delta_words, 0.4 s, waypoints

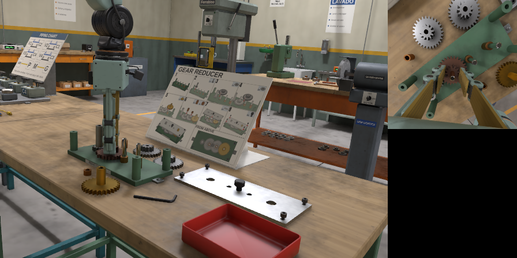R -220 301 974, 0 100 0, 6 0 -100, 40. Base. Camera 356, 2 24 97, 100 -7 0

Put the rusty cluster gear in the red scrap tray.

R up 25 close 10 B500500500
